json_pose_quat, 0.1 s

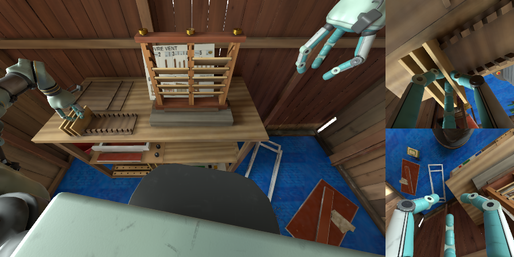R 486 -258 386, 0 -1 -100, 82 58 -1, 49, tips 0 -33 147, 28 16 147, -28 16 147. L 447 661 75, 0 0 -100, 20 -98 0, 13, tips 0 10 147, 13 -10 148, -14 -10 147. Base. Camera 99 14 561, 60 10 -80, 16 -99 0
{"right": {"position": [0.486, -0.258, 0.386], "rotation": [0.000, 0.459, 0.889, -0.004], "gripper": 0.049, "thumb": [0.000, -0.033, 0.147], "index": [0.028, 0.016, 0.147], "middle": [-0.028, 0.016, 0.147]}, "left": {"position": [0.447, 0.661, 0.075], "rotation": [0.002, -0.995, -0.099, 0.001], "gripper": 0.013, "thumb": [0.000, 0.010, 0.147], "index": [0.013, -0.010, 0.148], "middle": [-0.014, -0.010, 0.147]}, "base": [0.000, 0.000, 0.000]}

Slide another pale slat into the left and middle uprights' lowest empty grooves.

{"right": {"rotation": [0.000, 0.459, 0.889, -0.003], "index": [0.029, 0.015, 0.147], "middle": [-0.028, 0.015, 0.147]}, "left": {"position": [0.447, 0.661, 0.076], "gripper": 0.000, "thumb": [0.000, -0.002, 0.141], "index": [0.012, -0.002, 0.144], "middle": [-0.011, -0.001, 0.144]}}
